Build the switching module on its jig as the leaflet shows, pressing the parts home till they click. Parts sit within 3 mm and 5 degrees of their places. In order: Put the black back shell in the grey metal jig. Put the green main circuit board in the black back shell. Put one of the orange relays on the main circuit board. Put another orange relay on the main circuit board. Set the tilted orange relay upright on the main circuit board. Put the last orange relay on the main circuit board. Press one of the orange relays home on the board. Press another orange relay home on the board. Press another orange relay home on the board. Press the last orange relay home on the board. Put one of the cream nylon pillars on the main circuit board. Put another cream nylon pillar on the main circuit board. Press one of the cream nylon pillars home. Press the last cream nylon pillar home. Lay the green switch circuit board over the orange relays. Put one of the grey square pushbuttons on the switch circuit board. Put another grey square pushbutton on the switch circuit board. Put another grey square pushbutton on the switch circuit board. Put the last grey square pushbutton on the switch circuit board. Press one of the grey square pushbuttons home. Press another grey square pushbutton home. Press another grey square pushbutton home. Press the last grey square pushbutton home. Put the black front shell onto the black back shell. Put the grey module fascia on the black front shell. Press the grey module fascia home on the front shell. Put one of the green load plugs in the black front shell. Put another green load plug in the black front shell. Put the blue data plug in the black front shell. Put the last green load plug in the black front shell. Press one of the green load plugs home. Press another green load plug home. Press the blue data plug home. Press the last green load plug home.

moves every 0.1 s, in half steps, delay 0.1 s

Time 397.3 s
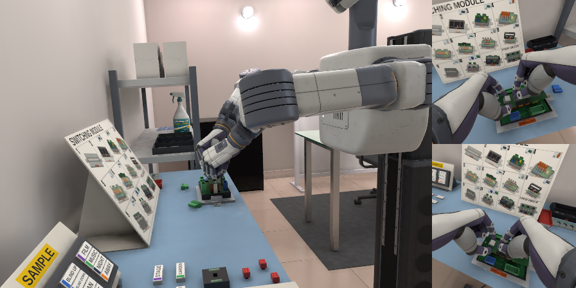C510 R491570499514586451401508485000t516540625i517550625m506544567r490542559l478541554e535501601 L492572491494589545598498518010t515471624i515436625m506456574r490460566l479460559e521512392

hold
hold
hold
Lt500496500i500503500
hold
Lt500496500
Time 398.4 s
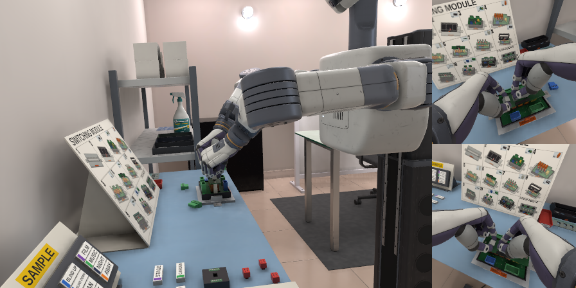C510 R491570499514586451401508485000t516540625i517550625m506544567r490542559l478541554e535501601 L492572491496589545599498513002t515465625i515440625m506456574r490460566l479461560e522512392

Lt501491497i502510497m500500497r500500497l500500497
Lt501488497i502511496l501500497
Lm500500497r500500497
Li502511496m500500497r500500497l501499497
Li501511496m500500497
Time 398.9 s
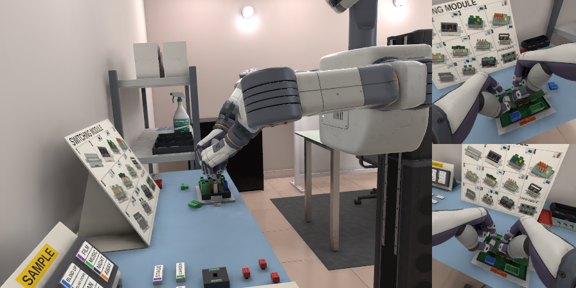C510 R491570499514586451401508485000t516540625i517550625m506544567r490542559l478541554e535501601 L492572491496589545599498513001t515464624i516441625m506456571r490460563l479461557e522512392

Lt501489496m500500497r500500497
Lm500500497r500500497l500500498
hold
Lm500500497r500499497l500500498
L497500500
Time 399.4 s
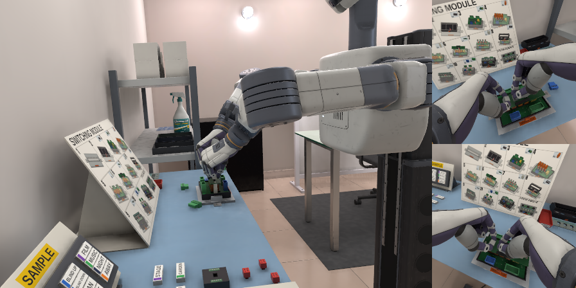C510 R491570499514586451401508485000t516540625i517550625m506544567r490542559l478541554e535501601 L492572491496589545599498513001t515464624i516441625m507456567r490460559l479460554e522512392

L497496500
L497494500m500499498r499499499l500499499
L497496497507500498500
L495500493521500498500
L495504490531502496500r500498499l500499499e524536449
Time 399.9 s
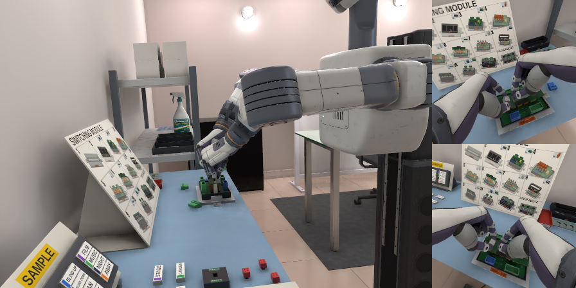C510 R491570499514586451401508485000t516540625i517550625m506544567r490542559l478541554e535501601 L492571491496589546599497513001t515464624i516441625m507455563r490459557l479459552e522512391

L495506490534502496500e527536449
L495506493535502497500
L495506493535502497500
L495504493528500496500
L496504496515500498500
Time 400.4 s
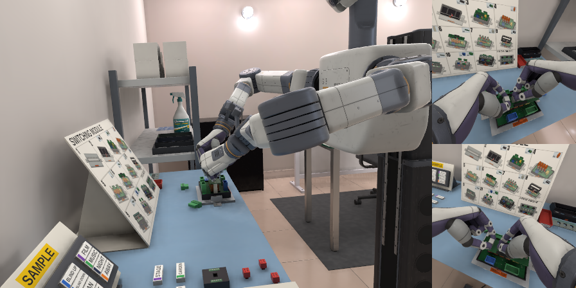C510 R491570499514586451401508486000t516540625i517550625m506544567r490542559l478541554e535501601 L492571490499570572599491510001t515464624i516441625m507455563r490457556l478458551e531524377

hold
hold
hold
L499502499500492500500
L501504499500486500500
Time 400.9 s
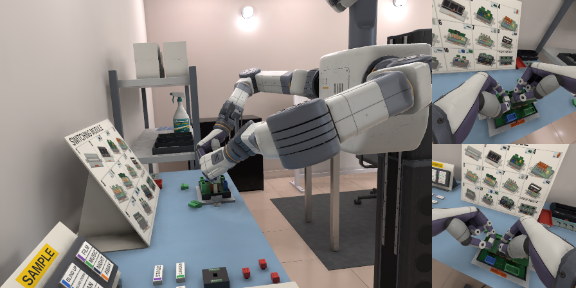C510 R491570499514586451401508486000t516540625i517550625m506544567r490542559l478541554e535501601 L492571490499567575599491510001t515464624i516441625m507455563r490457556l478458551e532526376

L500506500500488500500
L497506500
L497506500
L497508500
hold
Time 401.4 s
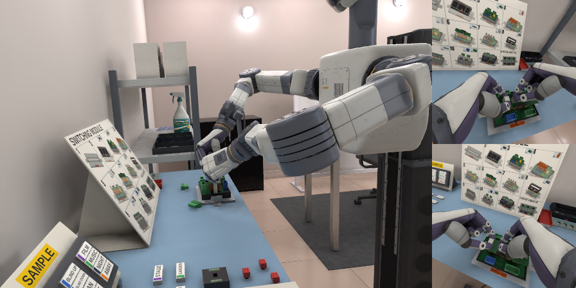C510 R491570499514586451401508486000t516540625i517550625m506544567r490542559l478541554e535501601 L492572490494567574598491516001t515464624i516441625m507455563r490457556l478458551e532529377

L496506499
hold
hold
hold
hold
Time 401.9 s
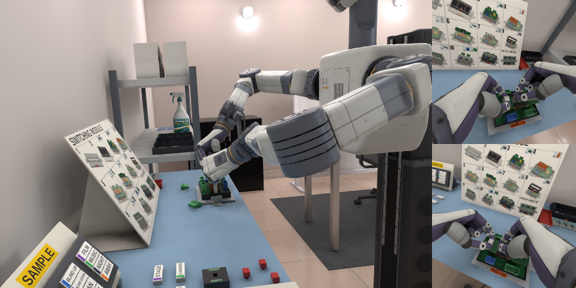C510 R491570499514586451401508486000t516540625i517550625m506544567r490542559l478541554e535501601 L492572490494567574598491516001t515464624i516441625m507455563r490457556l478458551e532529377

hold
hold
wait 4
L497502500500496500500e497498503
L497502500500492500500
hold
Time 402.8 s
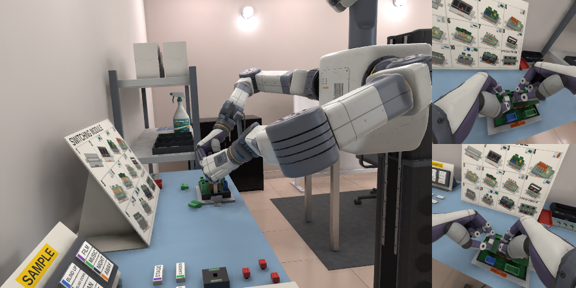C510 R491570499514586451401508486000t516540625i517550625m506544567r490542559l478541554e535501601 L492572490492567574598491518001t515464624i516441625m507455563r490457556l478458551e532529377

hold
hold
Lt501495498i501506498
Lt499500500i500501500
Lt500502500i500498500
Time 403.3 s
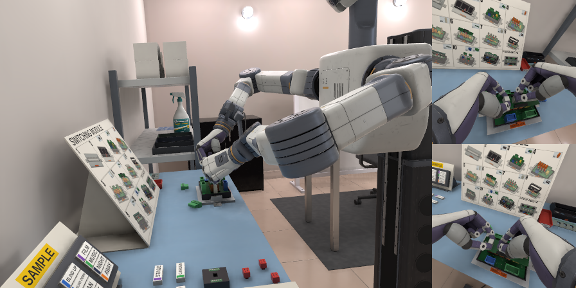C510 R491570499514586451401508486000t516540625i517550625m506544567r490542559l478541554e535501601 L492572490491567574598491520002t515465624i516441625m507455563r490457556l478458551e531529378

Lt500503500i500496500
hold
hold
Lt500503500m500502503r500502504l500501504
Li499499500m500503505r500501504l500501503
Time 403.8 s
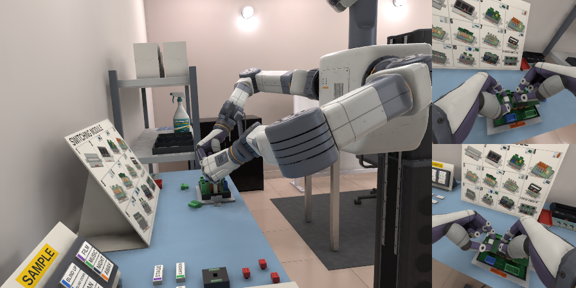C510 R491570499514586451401508486000t516540625i517550625m506544567r490542559l478541554e535501601 L492572490491567574598491520007t515468624i516437625m507455563r490457556l478458551e531529378

Lt500503501m500501507r500502507l501502506
Ll500501503
Li500499500m500500504r500500504l500500503
Lm500500502r500500502l500500502
R500520500 L497500500m500500502r500500502
R500512500 L497496500m499500502
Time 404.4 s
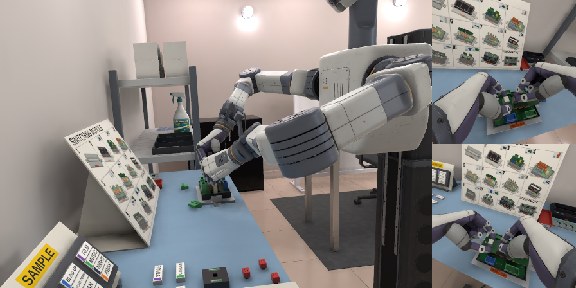C510 R491570499514586451401508486000t516540625i517550625m506544567r490542559l478541554e535501601 L492572490491567574598491520010t514471625i515435625m507457571r490459564l478460558e531529378

R499502499 L497488500r500500502l501500501
R499494499 L497484500m500499502
R499484499t500508498l500500499 L498478487
R500474500t500507498i500495498 L497474468
R500476500t501507498i501494498 L498476463e515470465
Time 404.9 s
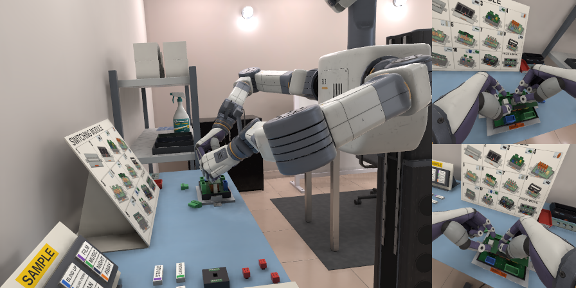C510 R490568499515586452401509486000t515541625i517551626m506544567r490542559l478541554e535500601 L492569489491567574598491520011t514471625i515435625m507457574r490459566l479460559e531527377

Ri501493498 L499488477e509482481
R500498500t501507498
hold
Rt501506498i501495498l501500501
Rt501505499i500497499m500499502r500499501l501499502
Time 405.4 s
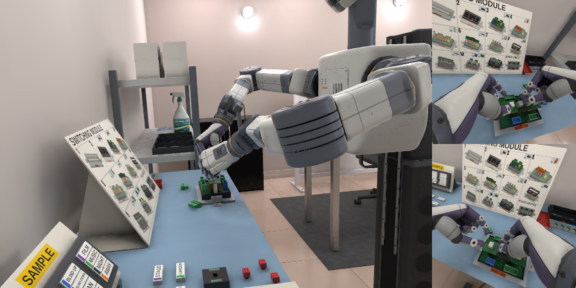C510 R490565499515587452401509486000t514540625i517550625m506544567r490542559l478541553e536499601 L491566485491567574598491520011t514471625i515435625m507456574r490459566l479460559e533524373

Rt501503499i500499500m500499503r500499503l501499503
Rt501502499i500501500m500499505r500499504l500499504 L503500500
Rt501505498i501499499m500500504r500499504
Rt501506498i501495498m500500501r500500501l500500501 L503500500
Rm500500499r500500499l500500499
